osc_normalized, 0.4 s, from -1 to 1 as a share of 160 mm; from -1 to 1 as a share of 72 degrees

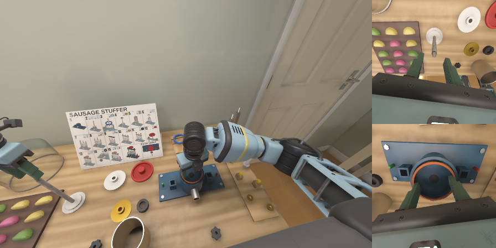R 438 -97 877, 0 1 -100, 25 -97 -1, 63. L 463 409 1004, 0 1 -100, -25 -97 -1, 44. Base. Head -12 40. Camera 179 -18 1360, 75 -16 -64, -21 -98 0

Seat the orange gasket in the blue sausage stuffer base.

[0.003, -0.001, -0.027, 0.000, 0.000, 0.000, -0.21, 0.000, 0.000, 0.000, 0.000, 0.000, 0.000, 0.20, 0.000, 0.000, 0.000, 0.000, 0.000]
